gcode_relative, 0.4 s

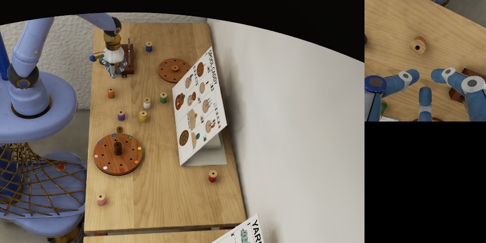R 382 176 124, 0 -1 -100, 10 100 -1, 19, tips 0 -18 146, 15 9 147, -15 9 146. Base. Camera 482 -1202 1512, 10 62 -78, 100 -6 7

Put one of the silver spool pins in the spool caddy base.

G91 G1 X11.9 Y89.3 Z-8.1 A0.5 B0.0 C3.7 S20.1
